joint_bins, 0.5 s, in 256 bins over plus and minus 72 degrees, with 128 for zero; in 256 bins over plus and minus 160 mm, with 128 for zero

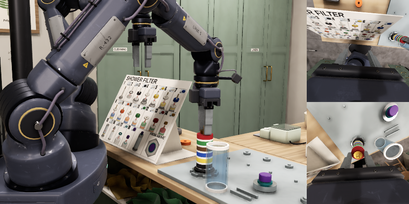R joints -31 49 8 80 -24 66 40, 460 68 146, 0 0 -100, 19 -98 0, 39. L joints -19 -18 -11 109 -23 92 44, 270 300 323, 0 0 -100, 58 -81 0, 62. Torso joints 593. Base. Camera 324 -890 365, -1 99 -15, 100 1 0

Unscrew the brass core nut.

113 128 104 128 147 125 228 91 128 128 128 128 128 128 128 144 128 128 128 128
